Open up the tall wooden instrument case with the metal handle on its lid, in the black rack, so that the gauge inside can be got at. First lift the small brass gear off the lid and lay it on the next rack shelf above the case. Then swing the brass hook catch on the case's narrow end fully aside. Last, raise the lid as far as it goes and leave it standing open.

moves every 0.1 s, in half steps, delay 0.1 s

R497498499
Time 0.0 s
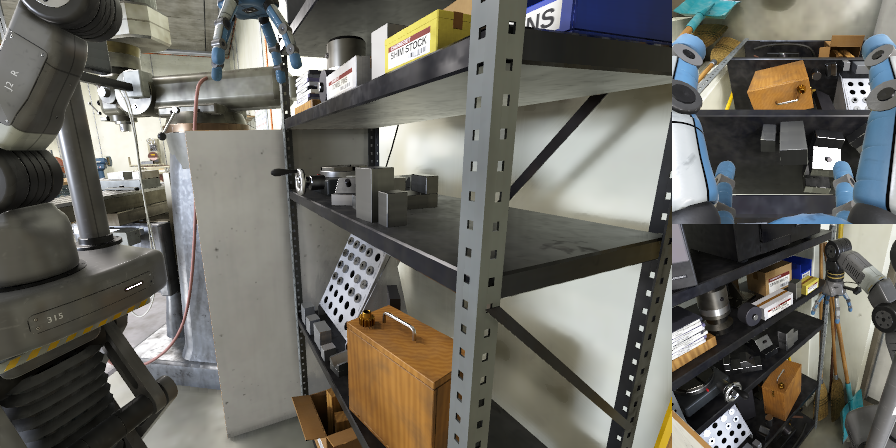C513 R471468382501600500540500591126t500427623i572500623m500572623r428500623e412446376

Ri502500499r498500499
Ri509500496r491500496
Ri512500494r488500494
Ri519500488r481500488
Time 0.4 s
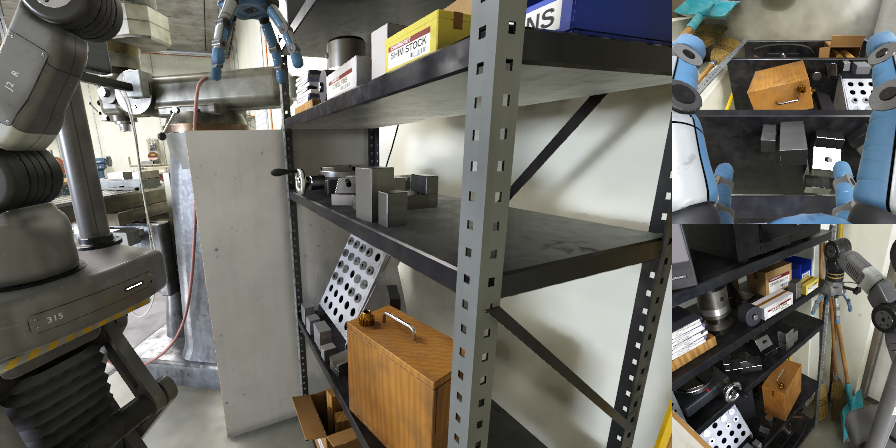C513 R471468382500600500540500591126t500427623i579500620m500572623r421500620e412446376

Ri515500490r485500490
Ri511500492r489500492
Ri507500495r493500495
hold
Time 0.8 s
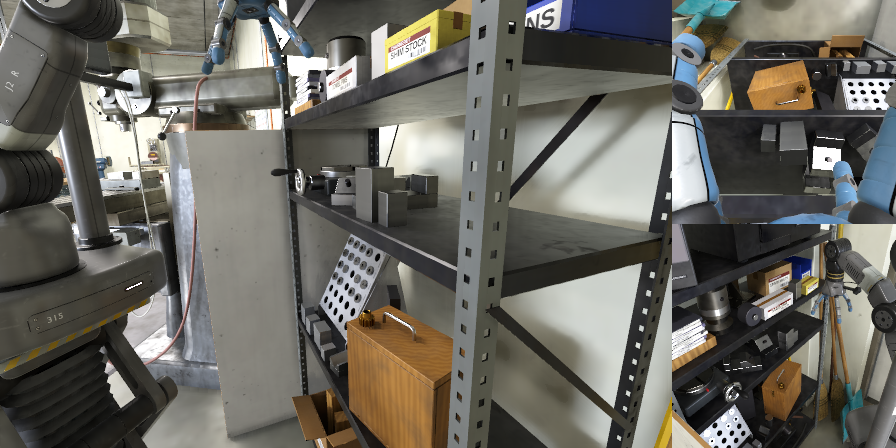C513 R471468382500600500540500591126t500427623i596500609m500572623r404500609e412446376

Rt500501500m500499500
R497504499t500512500m500488500
R496514502500496500500
R498534505501492502500t500511499m500490499
R498558510499490503500t500507499m500490499
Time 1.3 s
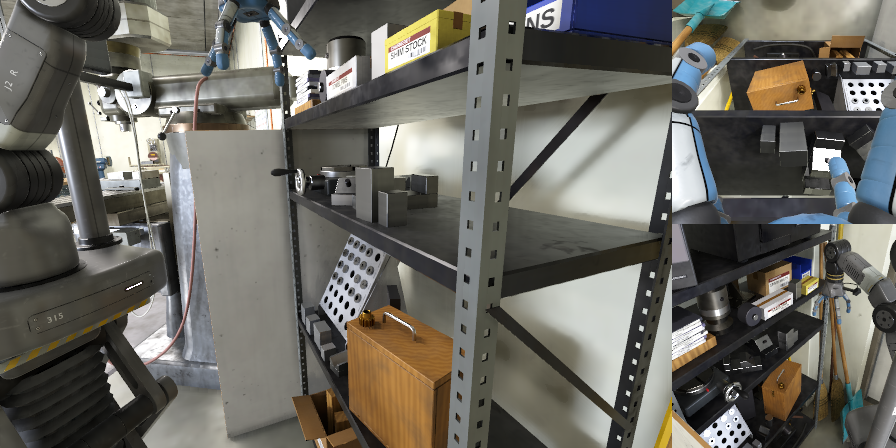C513 R471470382500600500539500592113t500437624i595500610m500563624r405500610e411445376

R497580513500486500500t500506500m500489500
R498592514500484496500t500505500m500488500
R498598514501482493500t500506500m500488500
R499600516500482491500t500507500m500488500
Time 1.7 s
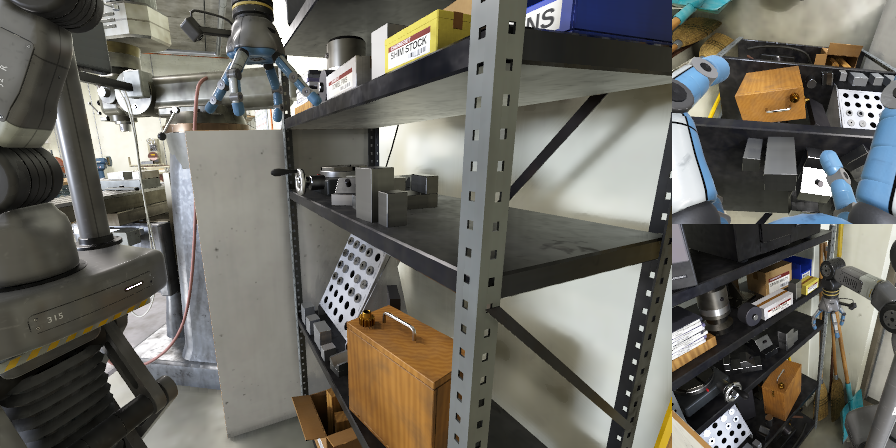C513 R472489386501600500529500596091t500445623i595500610m500549623r405500610e403441376

R499600516502482490500t500508500m500488500
R499600516501482488500t500508500m500488500
R498600514501480488500t500508500m500490500
R501600515501480488500t500508500m500495500
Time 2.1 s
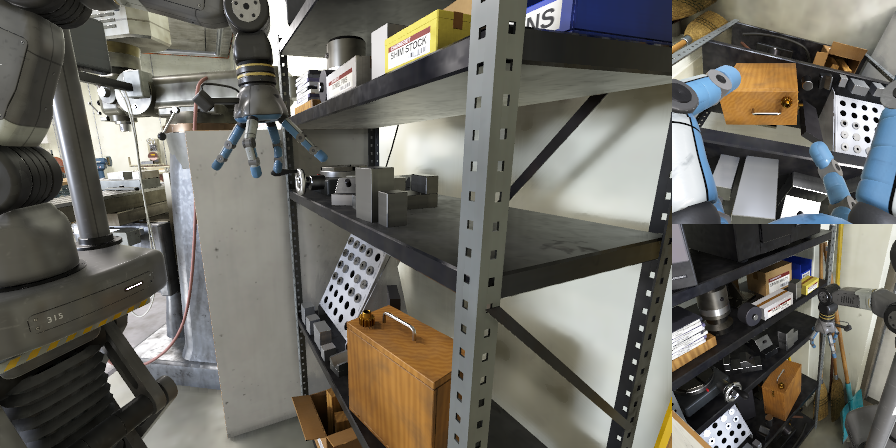C513 R472511389508600501515498599068t500455623i595500610m500536623r405500610e402441377

R501600515502482486500t500511500m500496500
R501600515502482486500t500503500
R499600516500482487500t500507498i500500499m500486496r500500499
R501600515500482487500t500505500i501500499m500499500r499500499
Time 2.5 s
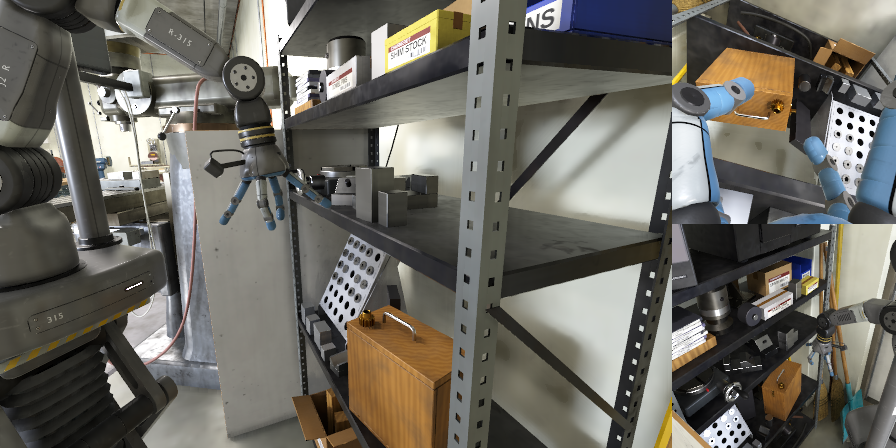C513 R473533393516599503501497600054t500464623i595500610m500531623r405500610e407443379

R506596517501482484500t500504500
R517590521502484481500t500501501m500504501
R532582524504484476500t500501501i503500497m500503501r497500497
R548572530505482471500t500501500i503500497r497500497
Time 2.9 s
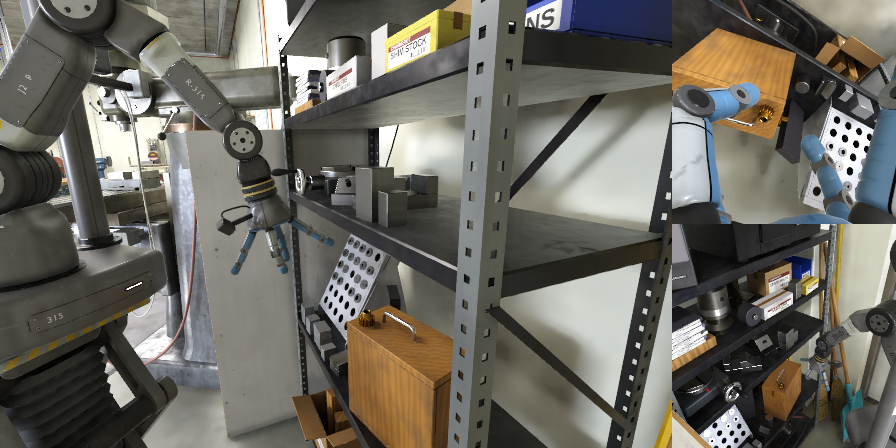C513 R477554397527596506488497599048t500468623i594500611m500529623r406500611e417450383

R561566532506482468500
R569562535507484465500m500501500
R568556533507486465500
R560550531508488467500
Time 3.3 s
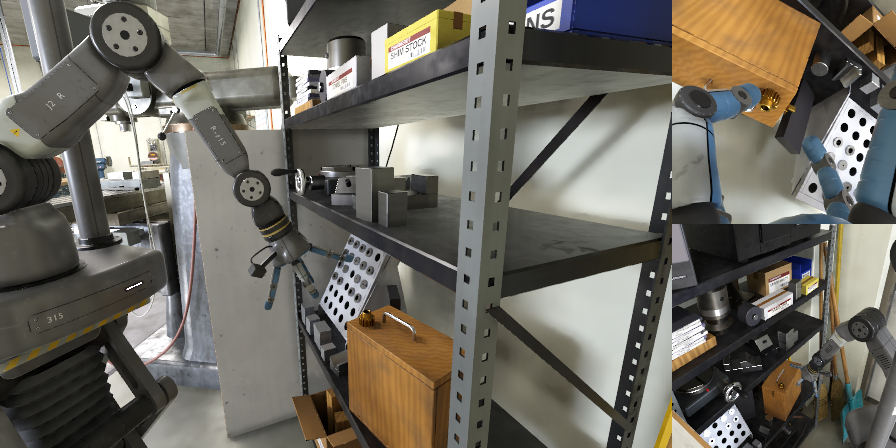C513 R488567404545588513476498597048t500469623i594500611m500530623r406500611e426460386

R546536522506492472500
R531522514504494480500
R517510507
R505502502502500495500
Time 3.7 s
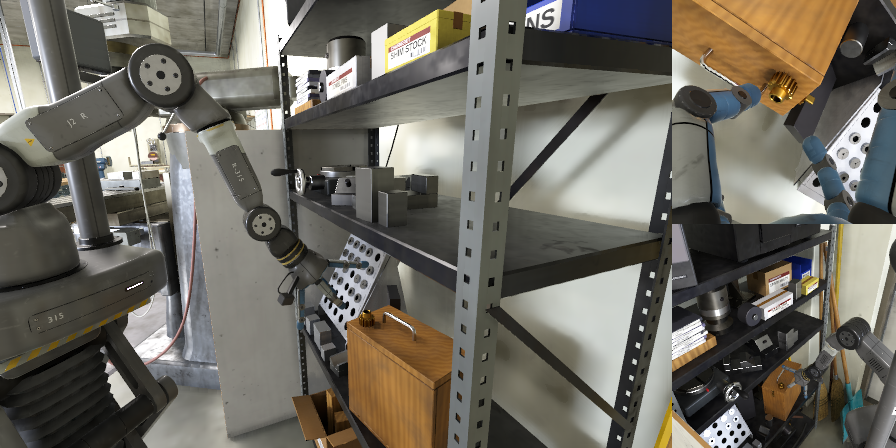C513 R499576409559578520469500595048t500469623i594500611m500531623r406500611e434471389

hold
hold
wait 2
R497496499
R497494499
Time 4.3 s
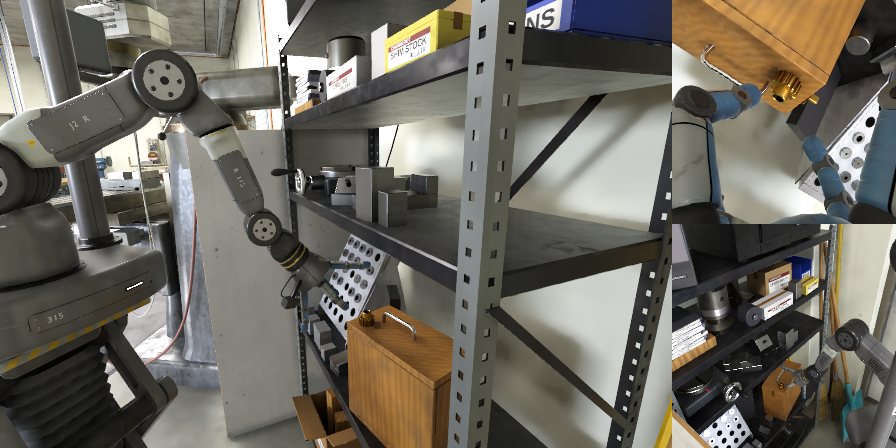C513 R500577409561576520469500595048t500469623i594500611m500531623r406500611e435472389

hold
hold
hold
R503502501
R507508505
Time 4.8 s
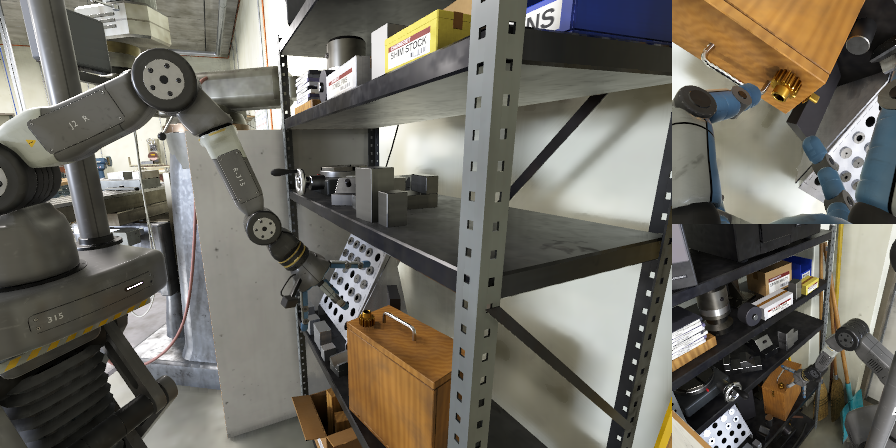C513 R500576409561576520469500595048t500469623i594500611m500531623r406500611e434472389

R516520510498500501500
R525528514
R531536518
R532538520
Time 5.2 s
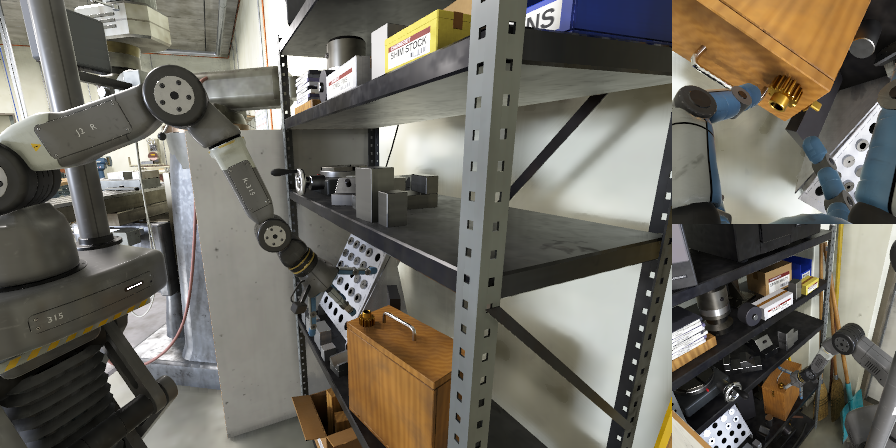C513 R505582412561577520469500595048t500469623i594500611m500531623r406500611e437477390

R530534516
R526530512
R520522508
R512516505
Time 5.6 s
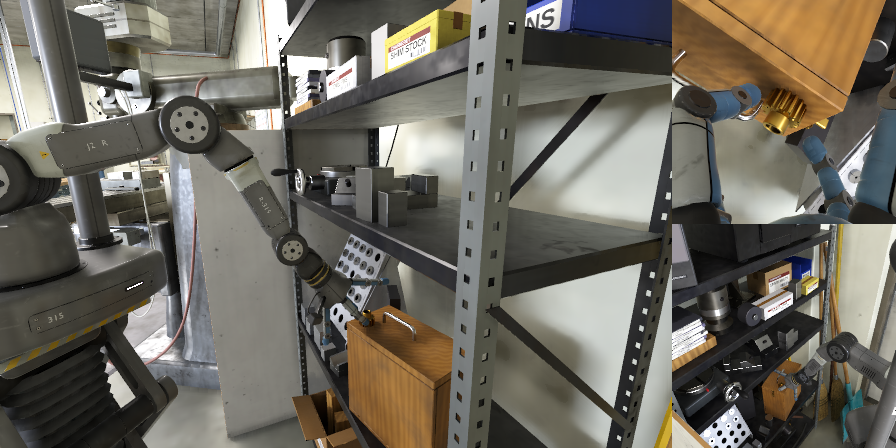C513 R512590415561577520469500595048t500469623i594500611m500531623r406500611e440489393

R506510504
R504504500t500505500i502500498m500494500r498500498
R502500499t500511500m500488500
R499500498t500511500m500488500
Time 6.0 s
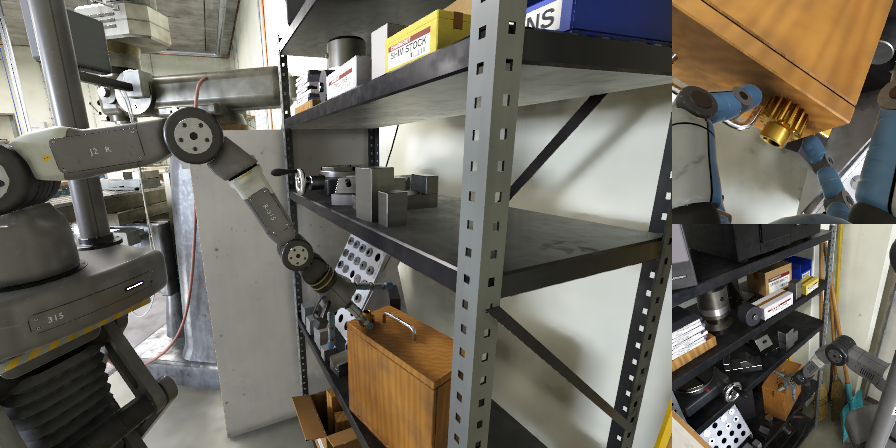C513 R513592416561577520469500595044t500471623i594500611m500528623r406500611e441492393

Rt500501500m500496499
Rt500505498i502500498m500491496r498500499
Rt500510495i499500501m500485492r501500501
Rt500513494i496500503m500482491r504500503
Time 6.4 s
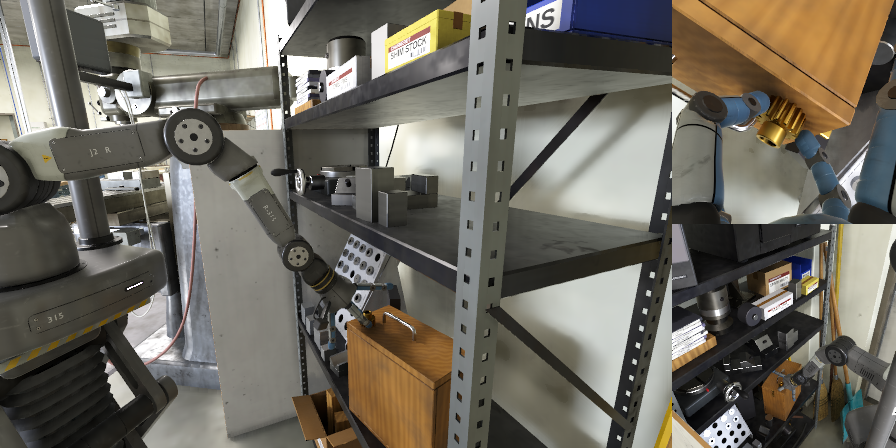C513 R513592416561577520469500595029t500478623i593500612m500521622r406500611e441492393

Rt500512495i495500504m500483492r505500504
Ri495500504r505500504
Ri495500504m500484493r505500504
Rr505500504
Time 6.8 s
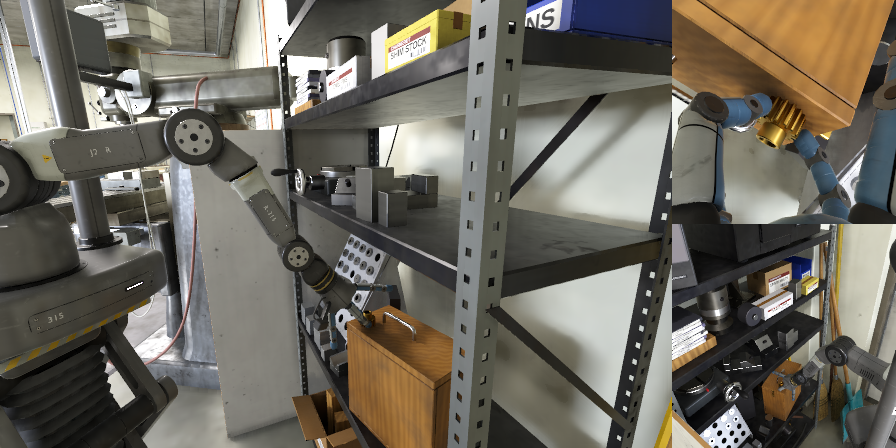C513 R513592416561577520469500595028t500479622i588500615m500520622r411500615e441492393

hold
hold
R497492499
R494484496499500503500
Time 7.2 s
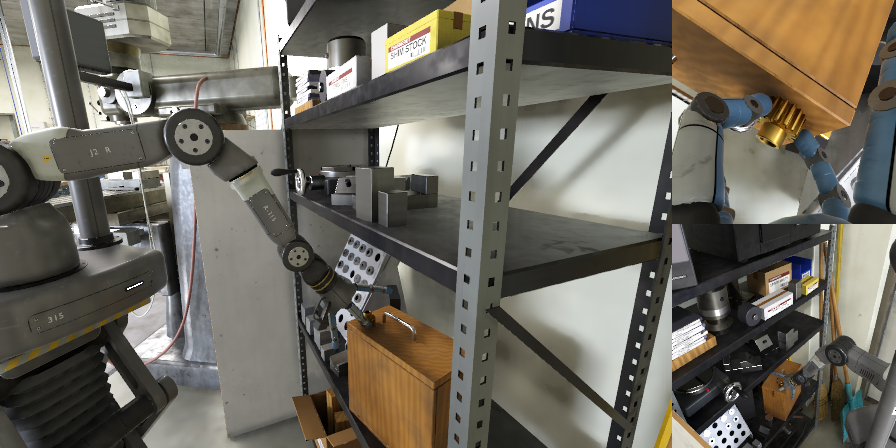C513 R513592416561577520469500595028t500479622i585500618m500520622r415500618e441492393

R486472485498502505500
R479460470495504509500
R467450452493506512500
R458442438495508516500
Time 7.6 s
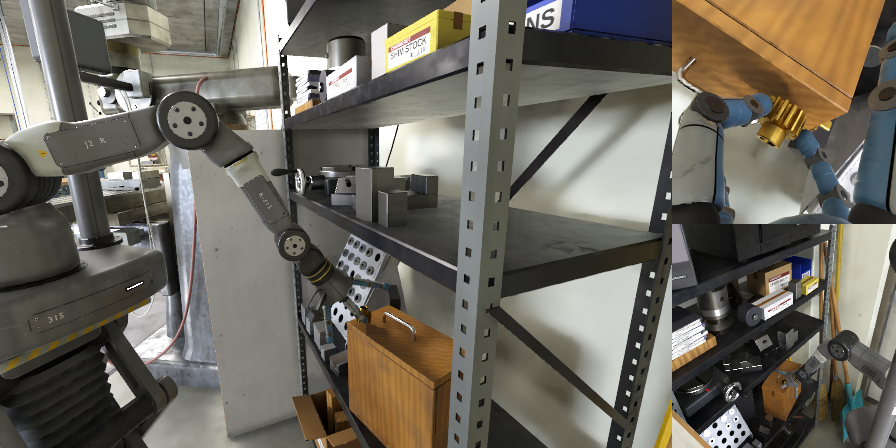C513 R510586412557580517471501596028t500479622i585500618m500520622r415500618e440486391

R454438429495510516500
R451438424495512516500
R450438422496512515500
R452438421497514513500
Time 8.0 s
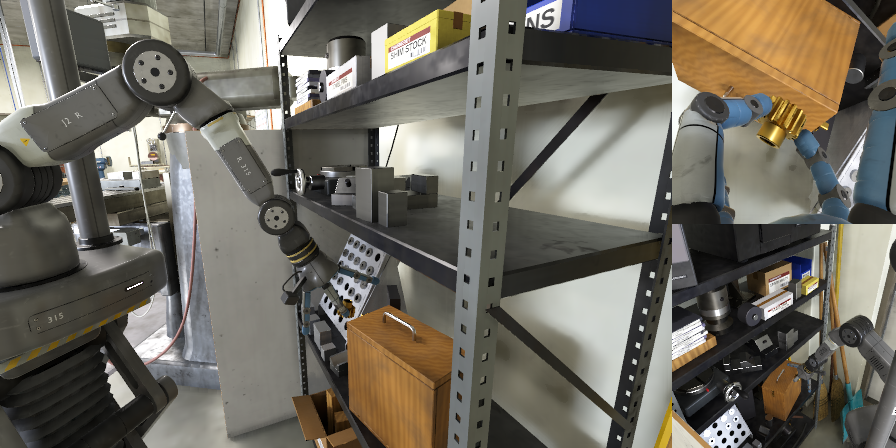C513 R499573395547588509479502598028t500479622i585500618m500520622r415500618e433467383

R456436419498514510500
R463434420500514509500
R479430426502514504500
R494424429501514497500
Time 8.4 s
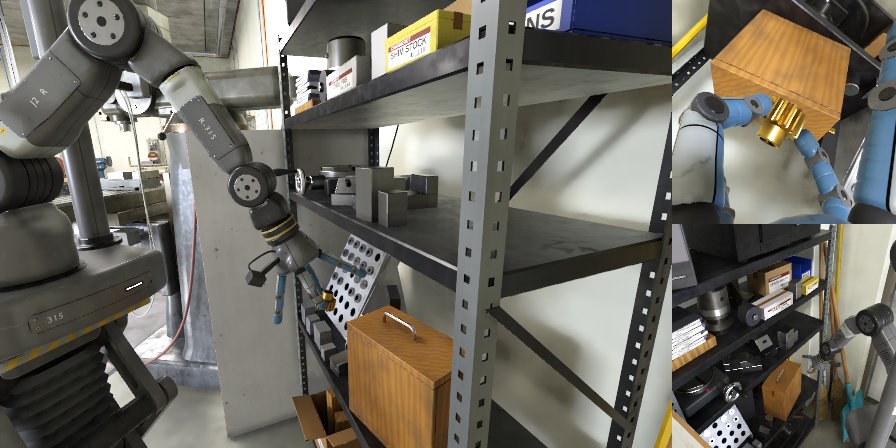C513 R492561381543590504488501599028t500479622i585500618m500520622r415500618e426457376

R513420436501514493500
R527418442502512490500
R543416452502508486500
R552418461501504484500
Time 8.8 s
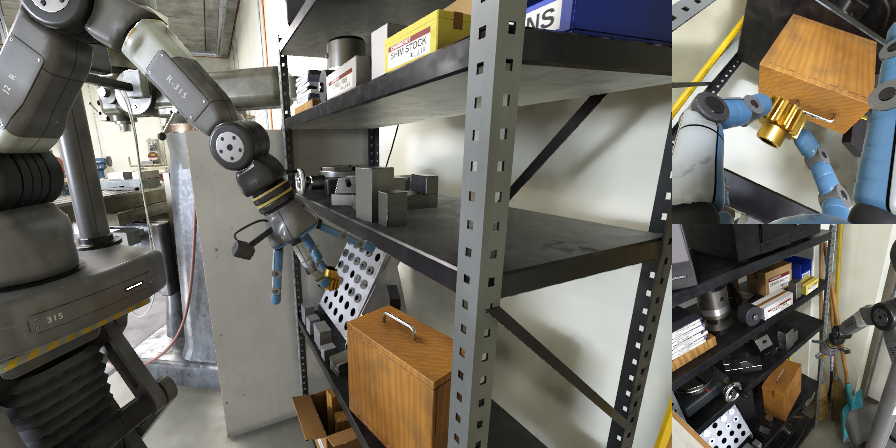C513 R496544368549587501497500600028t500479622i585500618m500520622r415500618e417449370

R561422470501502484500
R567426478501500484500
R573438484499498485500
R574450488500498487500
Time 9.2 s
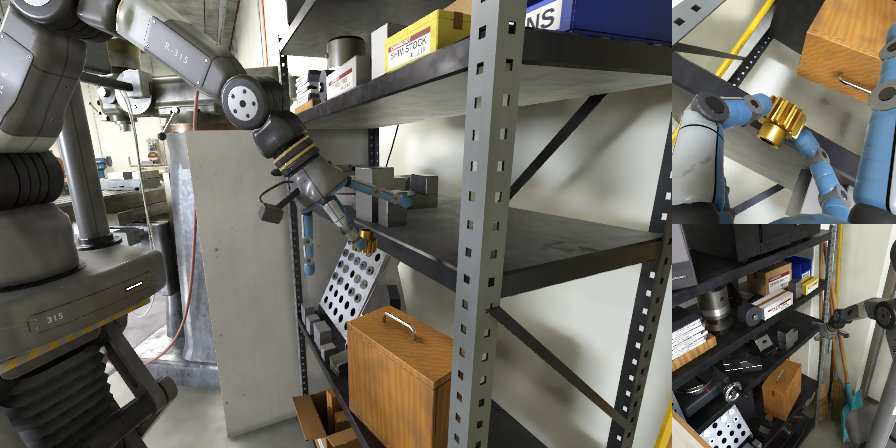C513 R510528362558581501498500600028t500479622i585500618m500520622r415500618e416449368

R569470495501496488500
R560484499500496491500
R543494501500496496500
R525496501500498496500
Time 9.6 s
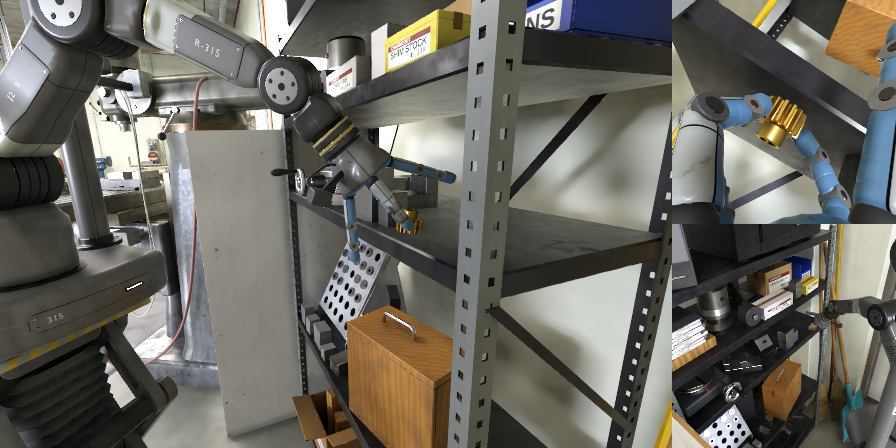C513 R524523361563577503495500600028t500479622i585500618m500520622r415500618e423454367

R509496500
R500496500
hold
hold
hold
